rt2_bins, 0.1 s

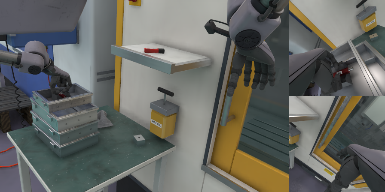R 446 -292 456, 0 0 -100, 100 0 0, 96, tips 15 -12 123, 26 105 124, 5 106 125, -16 106 122, -40 102 103. L 299 430 233, -1 6 -100, -98 -22 0, 5, tips 15 -30 108, 22 -57 109, 5 -44 67, -12 -41 59, -27 -39 54. Base. Camera -179 -545 661, 67 64 -37, 71 -70 8

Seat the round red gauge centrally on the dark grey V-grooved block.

0 128 128 128 128 128 128 0 128 128 128 128 128 128 128 128 128 128 128 128 128 128 128 128 128 128 128 128 128 228 128 130 128 128 126 128 128 128 128 128 128 128 128 128 128 128 128 128
